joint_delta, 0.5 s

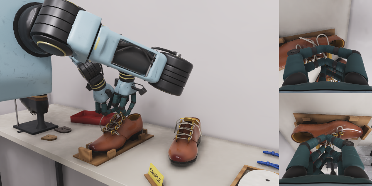R joints 61 36 -70 107 -111 84 62, 455 -60 151, 8 24 -97, -100 -3 -9, 0, tips 19 -6 130, 19 7 130, -19 7 132, -19 -8 132. L joints 105 8 -123 111 59 -67 -71, 461 4 142, 54 3 -84, 84 -9 54, 0, tips 19 4 110, 19 -6 110, -19 -5 111, -19 5 111. Torso joints 772. Base. Camera -231 -683 396, 77 61 -18, 62 -79 -2

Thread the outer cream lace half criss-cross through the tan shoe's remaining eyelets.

R500500500500500500500519t500488501i500510501m500507499r500494499 L500500500500500500500501t500491492i500514489m500514488r500486488 B500500500
